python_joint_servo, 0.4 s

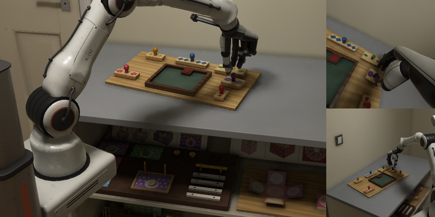R joints 19 33 81 12 38 -44, 773 -182 893, -1 0 -100, 100 0 -1, 40, tips 21 36 176, 34 97 178, 9 97 178, -14 57 94, -30 56 85. Torso joints 420. Camera -822 -986 1753, 71 49 -50, 56 -83 -3
arm.servo_j([0.340, 0.572, 1.417, 0.210, 0.670, -0.774])
arm.gripper.move(0.040)
arm.move_thumb(0.021, 0.036, 0.176)
arm.move_index(0.034, 0.097, 0.178)
arm.move_middle(0.009, 0.097, 0.178)
arm.move_ring(-0.014, 0.057, 0.094)
arm.move_little(-0.030, 0.056, 0.085)
torso.move(0.420)

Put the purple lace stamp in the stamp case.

arm.servo_j([0.341, 0.567, 1.425, 0.215, 0.665, -0.777])
arm.gripper.move(0.039)
arm.move_thumb(0.021, 0.036, 0.177)
